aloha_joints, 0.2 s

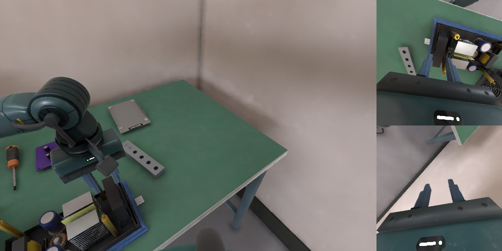R joints 112 106 -78 134 -84 96 -75, 306 -412 1070, 41 -1 -91, 89 22 40, 43. L joints 77 62 -71 137 -89 99 -65, 309 213 948, -1 0 -100, -65 76 0, 33. Torso joints 363. Base. Head 6 41. Camera 113 9 1299, 75 8 -65, 10 -99 0
[1.335, 1.077, -1.236, 2.389, -1.548, 1.735, -1.132, 0.30, 1.949, 1.855, -1.367, 2.336, -1.461, 1.679, -1.301, 0.40, 0.363, 0.000, 0.000, 0.000, 0.102, 0.709]

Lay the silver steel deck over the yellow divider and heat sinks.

[1.339, 1.093, -1.228, 2.377, -1.539, 1.739, -1.159, 0.14, 1.949, 1.855, -1.367, 2.337, -1.461, 1.679, -1.301, 0.40, 0.363, 0.000, 0.000, 0.000, 0.102, 0.709]
